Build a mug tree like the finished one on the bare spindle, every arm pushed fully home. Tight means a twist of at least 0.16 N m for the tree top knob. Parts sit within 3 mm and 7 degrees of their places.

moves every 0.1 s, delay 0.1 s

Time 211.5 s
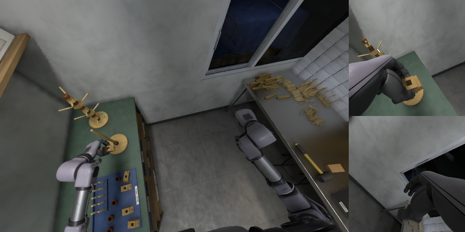C564 R594653319534590526473482595043t515518624i523576625m505576625r489540566l473538559e619631212 L402676282520598510532503405029t515476624i522432625m505432625r488457556l472460551e413641174

hold
hold
L490494502500499499500
L479487505500498497500
L467478508500497496500
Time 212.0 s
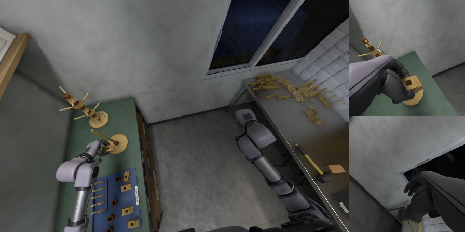C564 R595654321534590527472483594043t515518624i523576625m505576625r489540566l473538559e622632214 L402676281520597510534503406029t516476624i522432625m505432625r488457556l472460551e414641173

L462474509500496495500
L459471511500496494500
L458469512500495494500
L460468514500495494500
L463468515500495495500
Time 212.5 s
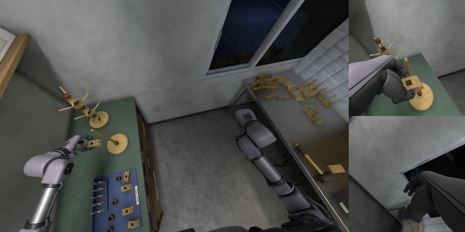C564 R595654321533590527472482594043t515518624i523576625m505576625r489540566l473538559e622632214 L383663286528595512540500408029t516476624i522432625m505432625r488457556l472460551e390622176

L470469518502496493500
L479471520504496492500
L489477519505498492500
L498485515505500493500
L501494508503500496500
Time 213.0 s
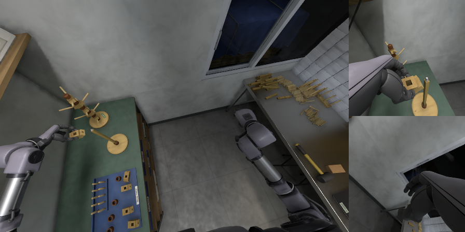C564 R595654321534590527472482594043t515518624i523576625m505576625r489540566l473538559e622632214 L370648295539590518546498411029t516476624i522432625m505432625r488457556l472460551e382613184

Lt501481495
hold
L500500500500500500500
hold
hold
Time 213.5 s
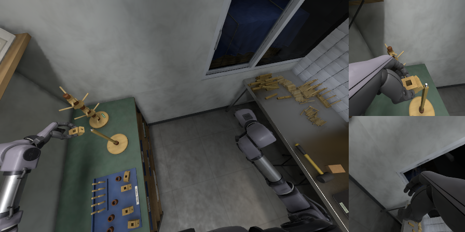C564 R595654321534590527472482594043t515518624i523576625m505576625r489540566l473538559e622632214 L370646297542588521546499411029t515476624i522432625m505432625r488457556l472460551e382613186

L509500504
L518499508
L524499512
L524499512
L520499510
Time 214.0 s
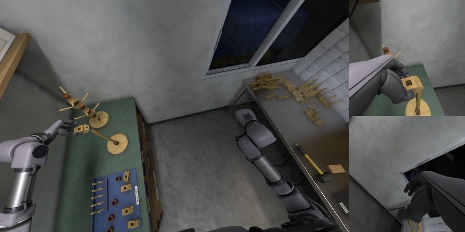C564 R595654321534590527472482594043t515518624i523576625m505576625r489540566l473538559e622632214 L377646301542588521546499411029t515476624i522432625m505432625r488457556l472460551e386619189

L515500507
L508502504
L504505502
L501509500
L500513499
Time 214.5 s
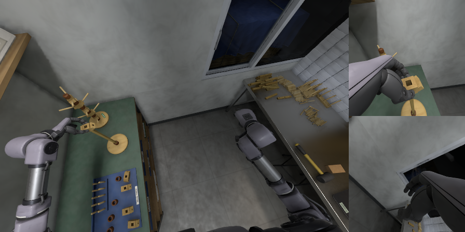C564 R595654321534590527472482594043t515518624i523576625m505576625r489540566l473538559e622632214 L383647304542588521546499411029t515476624i522432625m505432625r488457556l472460551e392626194

L500514500
L500512500
L500506500500499500500
hold
L500500500
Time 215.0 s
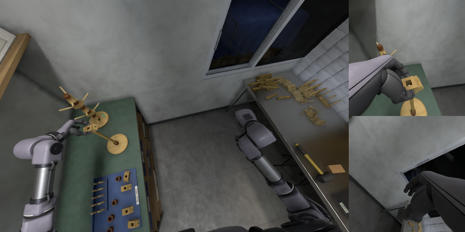C564 R595654321534590527472482594043t515518624i523576625m505576625r489540566l473538559e622632214 L383652303542588521546499411029t515476624i522432625m505432625r488457556l472460551e394628194

hold
L500502500
L500512500
L500525500
L500540500
L500548500t503481495i499510498m500508498
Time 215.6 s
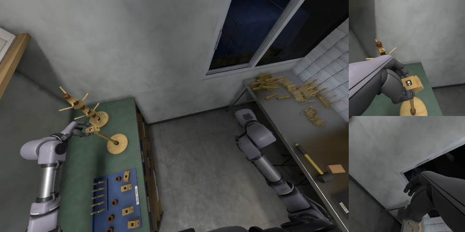C564 R595654321534590527472483594043t515518624i523576625m505576625r489540566l473538559e622632214 L383659303542588521546499411029t515476624i522432625m505432625r488457556l472460551e396631194

L500554500
L500555500
L500554500
L500555500
L500553500
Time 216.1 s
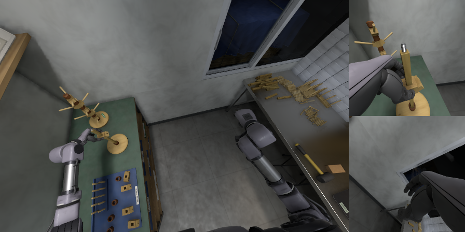C564 R595654321534590527472482594043t515518624i523576625m505576625r489540566l473538559e622632214 L383687303543588521546499411029t515476624i522432626m505432626r488457556l472460551e408639197

L500554500
L500553500
L500553500500499500500
L500547500
L499539500
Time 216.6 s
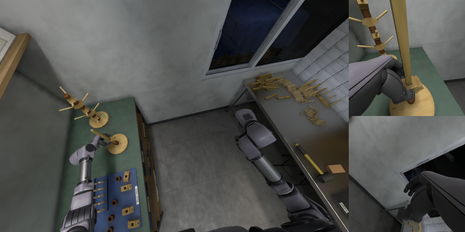C564 R595654321534590527472482594043t515518624i523576625m505576625r489540566l473538559e622632214 L383714303543588521546498411029t515476624i522432626m505432626r488457556l472460551e415642207

L500528500
L500520500t502486497i499508498m500506498
L499510500t501495499i500503499m500502499
Lt500501500i500499500m500499500
hold
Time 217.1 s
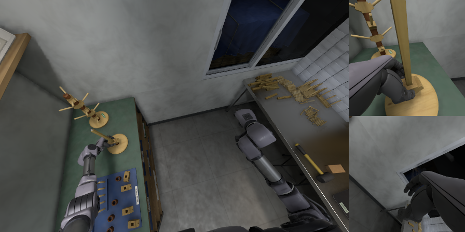C564 R595654321534590527472482594043t515518624i523576625m505576625r489540566l473538559e622632214 L383725303543588521547499412030t516477625i522432626m505432625r488457556l472460551e416640218

L500500500i500499500m500499500
Lt500501500i500499500m500499500
Lt500503500i500497500m500497500
Lt500506500i501492500m500494500r500501503l500501502
Li501494500r500501505l500501504
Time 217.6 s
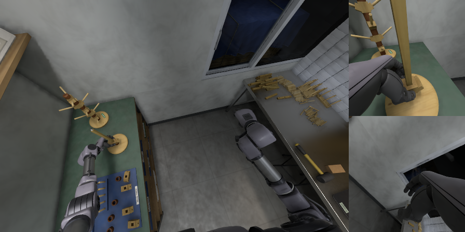C564 R595654321534590527472482594043t515518624i523576625m505576625r489540566l473538559e622632214 L383725303543588521547499412036t516479625i523429626m505429626r488457556l472460551e416640218

Lt500502500r500501505l500501504
Lr500501505l500501505
Lr500501505l500501504
Lr500501504l500501504
Lr500501503l500501502
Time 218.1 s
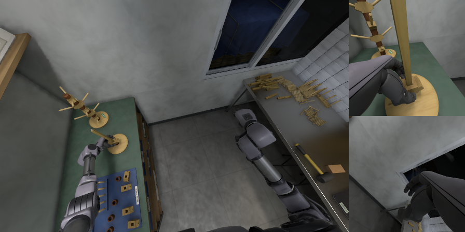C564 R595654321534590527472482594043t515518624i523576625m505576625r489540566l473538559e622632214 L383725303543588521547499412044t516483625i523424626m505424626r489459564l473462558e416640218

hold
hold
L495489498
L488478494
L482474485500503501500
L481478477500507501500
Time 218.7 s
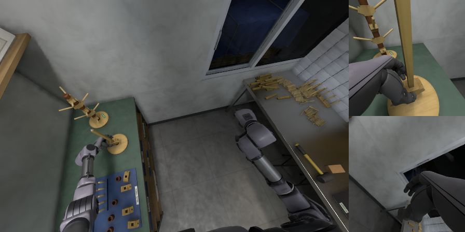C564 R595654321534590527472482594043t515518624i523576625m505576625r489540566l473538559e622632214 L381721302543588521547499412044t516483625i523424626m505424626r489460566l473462559e415641214

L484485466500513501500
L489492458500517501500
L500501453500519500500
L509508453500520499500
L515511453500520499500
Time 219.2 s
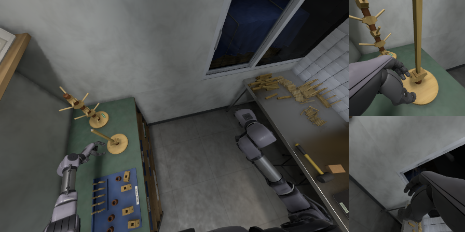C564 R595654321533590527472482594043t515518624i523576625m505576625r489540566l473538559e622632214 L375715284544589511526499403044t516483625i523424626m505424626r489460566l473462559e405637199

L518511454500520499500
L520512453500521499500
L521514454500521499500
L521515455500520499500
L521515454500520500500
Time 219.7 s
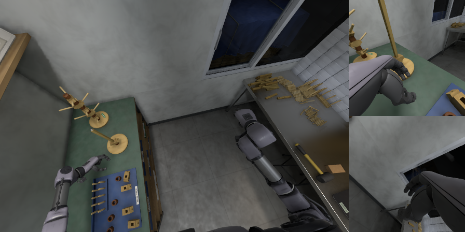C564 R595654321534590527472482594043t515518624i523576625m505576625r489540566l473538559e622632214 L384720260546589495490499401044t516483625i523424626m505424626r489460566l473462559e402635187

L517512461500516500500
L512508471500512500500
L507504484500507499500
hold
hold
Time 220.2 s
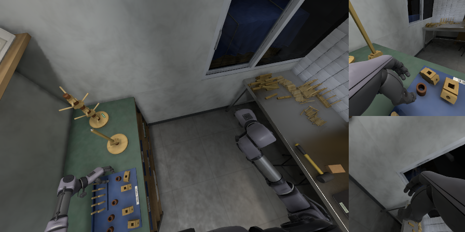C564 R595654321534590527472483594043t515518624i523576625m505576625r489540566l473538559e622632214 L392726242543589484465500406044t516483625i523424626m505424626r489460566l473462559e403635181

hold
hold
L506508498500502500500
L512515496500503500500
L517521495500503499500
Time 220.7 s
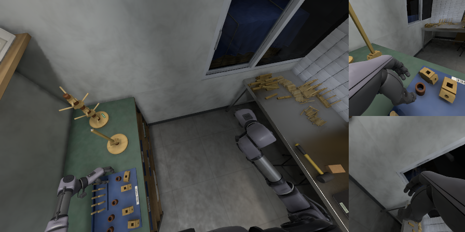C564 R595654321534590527472482594043t515518624i523576625m505576625r489540566l473538559e622632214 L393727242543589483464500407044t516483625i523424626m505424626r489460566l473462559e404636181

L515522494500503500500t499498500i500504500m500502500
L513522495t499494500i499507500m500506500
L510518496
L505511497t500495500i499507500m500506500
Lt500495500i499507500m500506500
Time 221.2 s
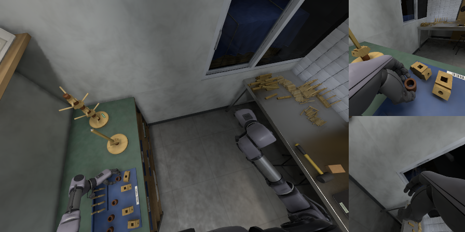C564 R595654321534590527472482594043t515518624i523576625m505576625r489540566l473538559e622632214 L400737240543588482461500408034t515478625i523430626m505429626r489460566l473462559e410641187

Lt500495500i499507500m500506500
L500500500t500500499i500502499m500506500
Lm500503500
Lt501490498i499507498m500503498
L500498500t502483497i499510498m500504498r500500497l500500498
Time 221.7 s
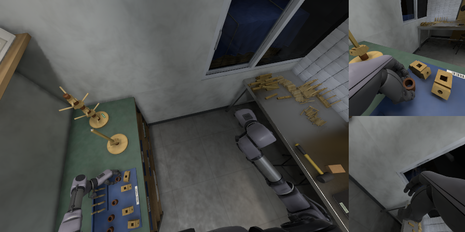C564 R595654321534590527472482594043t515518624i523576625m505576625r489540566l473538559e622632214 L401738239543588482461500408028t514478624i522434626m505435626r489460566l473462559e410641188

L499491500m500504498
L498482500m500505498r500500497l500500497
L495476505499497500500r500500497
L491473512499494500500l500500498
L487466521499490499500r500500497l500500498
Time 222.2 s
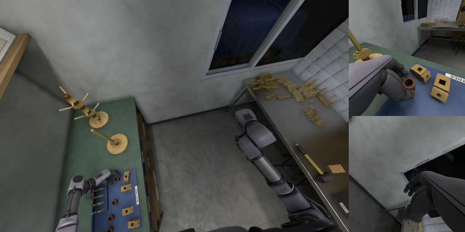C564 R595654321534590527472483594043t515518624i523576625m505576625r489540566l473538559e622632214 L400732240543588482462499408026t515476625i522434626m505435625r489460562l473462556e408639181

L485459526499487499500
L486454529499486499500r500499497l500499498
L488453530499485499500t501484496i499511497m500506498l500499498
L488454530499484499500t502482496i499512497r500499498l500499498
L487454530500483499500t502480495m500507497r500499498l500499498
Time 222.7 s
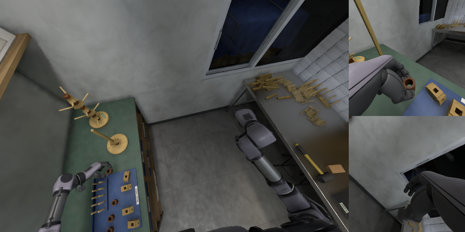C564 R595654321533590527472482594043t515518624i523576625m505576625r489540566l473538559e622632214 L393712253547588489482498402026t514476625i522434626m505435625r488459558l473462553e399630173

L485454531500484500500
L485455531500483501500i499513496r500499499l500499499
L486455531501483501500r500499499l500499499
L486455530501483500500
L485455530500483500500
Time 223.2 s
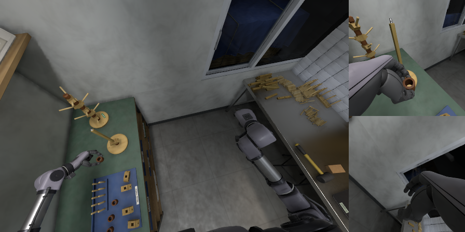C564 R595654321534590527472482594043t515518624i523576625m505576625r489540566l473538559e622632214 L385688269547588503511497401025t514475625i522435626m505436625r488458556l472460551e389619170

L485455530500483500500
L486454530500483500500
L486454530501484500500
L487454529501484501500
L486455527501484501500
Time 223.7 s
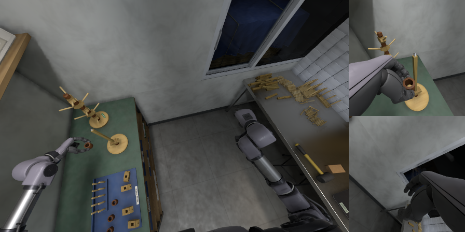C564 R595654321534590527472482594043t515518624i523576625m505576625r489540566l473538559e622632214 L378664285544588517540498408025t514475625i522435626m505436625r488457555l472460551e384612174

L488462521501485500500
L491472515501489500500
L496486507501494500500
hold
L500500500
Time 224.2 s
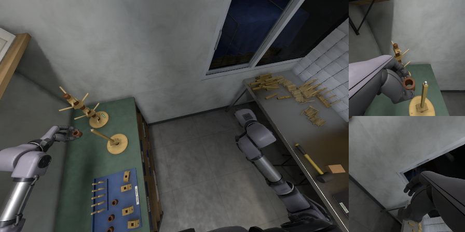C564 R595654321534590527472482594043t515518624i523576625m505576625r489540566l473538559e622632214 L372647295538588527558499419025t514475625i522435626m505436625r488457555l472460551e383612180

hold
hold
hold
L507501506
L515501512501500499500
L521500516502500498500
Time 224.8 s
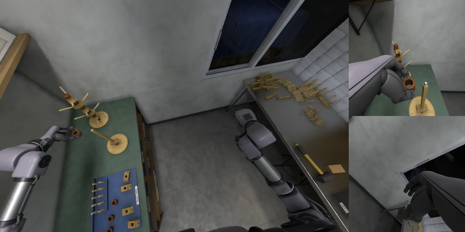C564 R595654321534590527472482594043t515518624i523576625m505576625r489540566l473538559e622632214 L373647296538588527559500419025t514475625i522435626m505436625r488457555l472460551e384614181

L521500515501500498500t504480495
L518500513
L514500510
L507502505
L503505502
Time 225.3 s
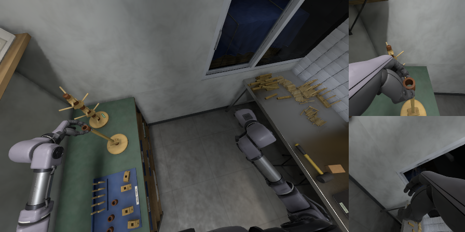C564 R595654321534590527472482594043t515518624i523576625m505576625r489540566l473538559e622632214 L382647303540587529559499419025t515476625i522435626m505436625r488457555l472460551e393627190

L501509501
L500513501
L500514500
L500512499
hold
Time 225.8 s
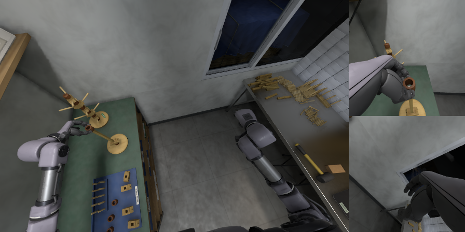C564 R595654321534590527472482594043t515518624i523576625m505576625r489540566l473538559e622632214 L383652304540587529558499419025t515476625i522435626m505436625r488457555l472460551e397631191

L500502500
hold
hold
L500513500
L500528500
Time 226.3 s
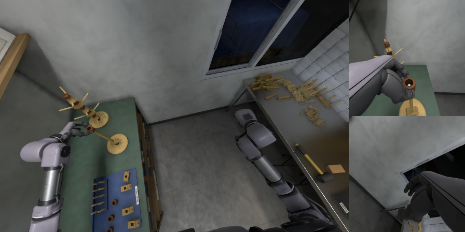C564 R595654321534590527472482594043t515518624i523576625m505576625r489540566l473538559e622632214 L383654303540587528559499419025t515476625i522435626m505436625r488457555l472460551e397631191

L501543500
L500550500
L500555500
L500556500
L500555500501500500500
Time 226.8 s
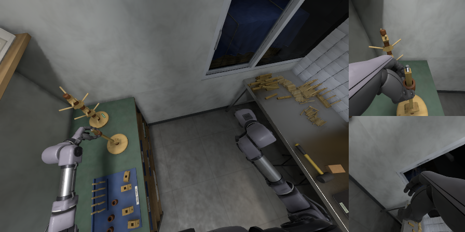C564 R595654321534590527472482594043t515518624i523576625m505576625r489540566l473538559e622632214 L383675303541587528558499419025t515476625i522435626m505436625r488457555l472460551e407639193

L500555500t502480494m500506498
L500556500
L500555500
L500549500
L500542500
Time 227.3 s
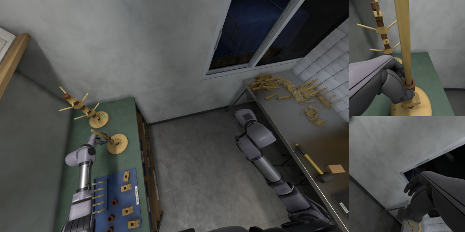C564 R595654321534590527472482594043t515518624i523576625m505576625r489540566l473538559e622632214 L383704303541586529558500419025t514475624i522435626m505436625r488457555l472460551e416644200

L500530500
L500519500t502485497i499510498m500505499
L499510500t501495499i500503499m500502499
Lt500501500i500499500m500500499
Lm500499500
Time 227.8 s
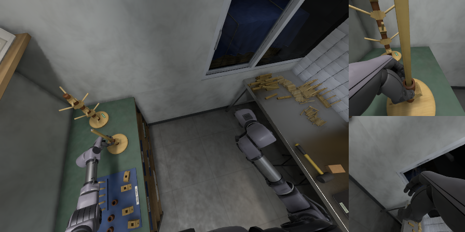C564 R595654321534590527472482594043t515518624i523576625m505576625r489540566l473538559e622632214 L383718303541586529558500419026t514476624i522434627m505435625r488457555l472460551e419644207

Li500499500m500499500
Lt500501500i500499500m500499500
Lt500503500i500497500m500497500
Lt500506500i501493499m500493500r500501503l500501502
Lt501507500i501491499m500491500r500501505l500501504
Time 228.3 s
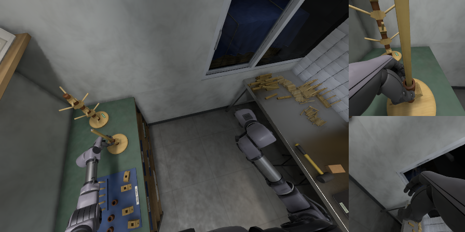C564 R595654321534590527472482594043t515518624i523576625m505576625r489540566l473538559e622632214 L383718303541587529558500419031t514478625i522432626m505433625r488457555l472460551e419644207

Lt501504500r500501506l500501505
Lt501500500i500497500r500501506l500501505
Lr500501505l500501504
Lr500501504l500501503
Ll500501502
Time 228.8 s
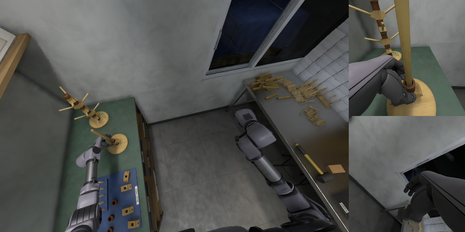C564 R595654321534590527472482594043t515518624i523576625m505576625r489540566l473538559e622632214 L383718303541587529558500419044t515483624i523423626m505424625r489459563l473461557e419644207

hold
hold
L496490497
L491481493500499500500
L488478487499497500500
L490482482499495500500
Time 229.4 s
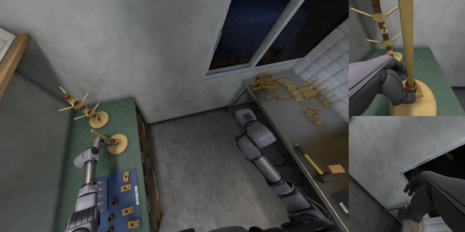C564 R595654321534590527472482594043t515518624i523576625m505576625r489540566l473538559e622632214 L381714302540587529559500419043t515482625i523424626m505424625r489460566l473463559e417644204

L494486474499490501500
L499491466499485501500
L509496459500482501500
L516501457501482500500
L524508455501483500500
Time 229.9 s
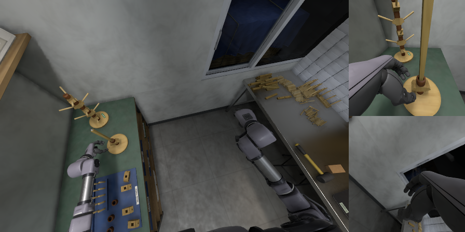C564 R595654321533590527472483594043t515518624i523576625m505576625r489540566l473538559e622632214 L379708288533588535574499432043t515482625i523424626m505424625r489460566l473463559e419645184

L527513455500484500500
L530515455500483500500
L531515455500483500500
L532515456500483500500
L533516456499482500500
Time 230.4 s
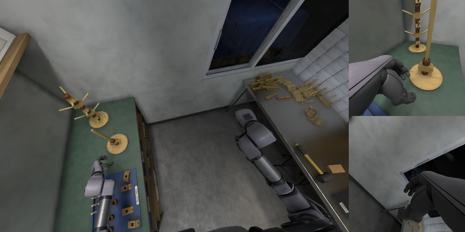C564 R595654321534590527472483594043t515518624i523576625m505576625r489540566l473538559e622632214 L392713266520588543590500457043t515482625i523424626m505424625r489460566l473463559e435646163

L533517457499482500500
L533516458500482500500
L533516456500482500500
L531515459500484500500
L525512467501487500500
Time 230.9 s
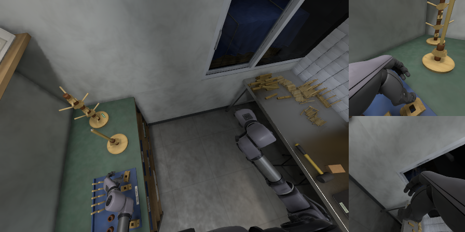C564 R595654321534590527472483594043t515518624i523576625m505576625r489540566l473538559e622632214 L409721243505589546599500488043t515482625i523424626m505424625r489460566l473463559e456643150

L519508476501491500500
L510504488501495500500
hold
L500500500
hold
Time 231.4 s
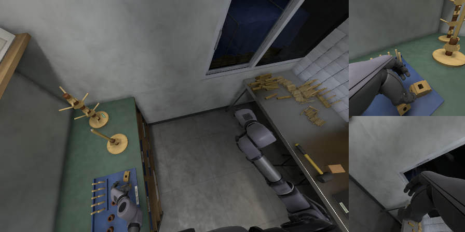C564 R595654321534590527472482594043t515518624i523576625m505576625r489540566l473538559e622632214 L417724233498588547600501502043t515482625i523424626m505424625r489460566l473463559e465640146

L500500500
hold
hold
hold
L500507507
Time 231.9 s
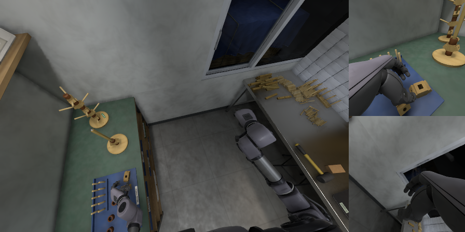C564 R595654321534590527472482594043t515518624i523576625m505576625r489540566l473538559e622632214 L417724233498588547600501502043t515482625i523424626m505424625r489460566l473463559e464640146

L500515514
L500520518
L500522517t500498500i500503500m500501500
L500521514t500495500i499506500m500505500
L500518511t500495500
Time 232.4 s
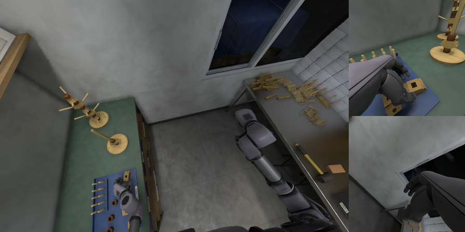C564 R595654321534590527472482594043t515518624i523576625m505576625r489540566l473538559e622632214 L417732239498588547600501502043t515482625i523424626m505424625r489460566l473463559e463645154

L499511505t500495500i499506500m500505500
Lt500496500i499506500m500505500
L500500499t500495500i499506500m500505500
Lt500501500i500501500m500502500
Lt500493498i500504498
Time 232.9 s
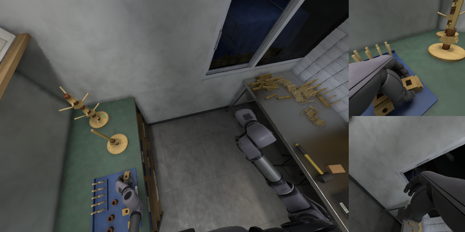C564 R595654321534590527472482594043t515518624i523576625m505576625r489540566l473538559e622632214 L417737242498588547600501502031t515478625i522432626m505431625r489460566l473463559e462647159

Lt501485497i499507498m500504498r500500497l500500498
L500499500t502480495i499509497m500507497
L500490500r500500497l500500497
L499481501i499511497m500508497r500500497
L496476505500499501500l500500498
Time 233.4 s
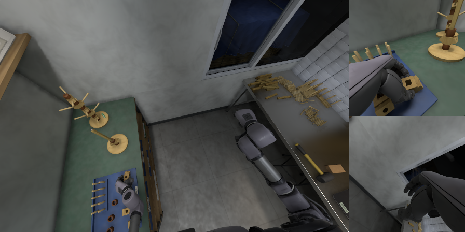C564 R595654321534590527472482594043t515518624i523576625m505576625r489540566l473538559e622632214 L417735242499588547600501502029t515476624i522432625m505431625r489460563l473463557e462647158

L492473511501497501500r500500497l500500498
L488467517502496501500
L485461521502496500500r500499497l500499498
L484455524501496499500
L486453525501496499500
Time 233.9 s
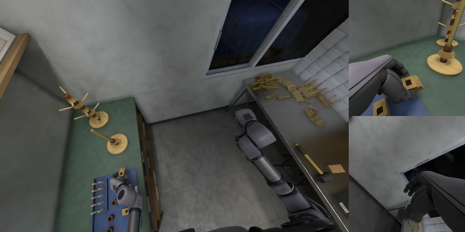C564 R595654321534590527472482594043t515518624i523576625m505576625r489540566l473538559e622632214 L412720248496587549600501506029t515476624i522432625m505432625r488459559l473462554e464646157

L489452525501496499500r500499498l500499498
L490451525500495499500
L490452525499494500500
L490452524499494500500
L489452524499493500500r500499500l500499499
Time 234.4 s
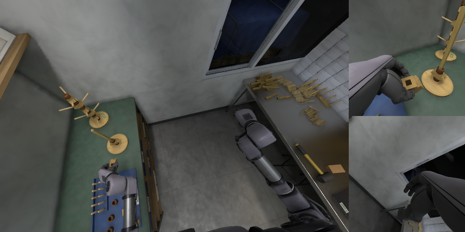C564 R595654321534590527472482594043t515518624i523576625m505576625r489540566l473538559e622632214 L406695261494587549599499515029t515476624i522432625m505432625r488458556l472461552e464649165

L488453524499492501500
L486452527499492501500
L486453528499492500500
L485454529499491500500
L485455529499491500500
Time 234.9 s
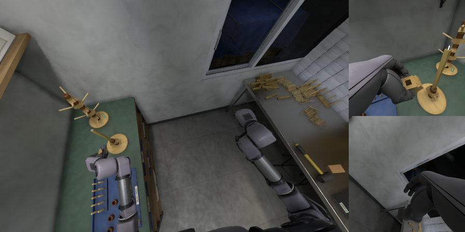C564 R595654321534590527472482594043t515518624i523576625m505576625r489540566l473538559e622632214 L400673272488588547597500526029t515476624i522432625m505432625r488457556l472460551e460654187

L485456530499492500500
L486459529499493500500
L489465525500494500500
L492475517500495500500
L496487508
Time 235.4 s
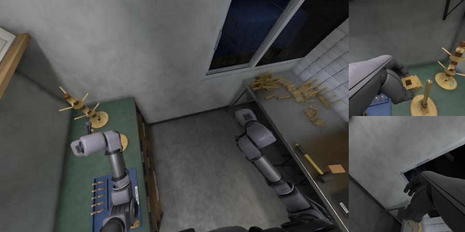C564 R595654321534590527472482594043t515518624i523576625m505576625r489540566l473538559e622632214 L391649288481588543591500540029t515476624i522432625m505432625r488457556l472460551e452651215

hold
hold
L500501500
hold
hold
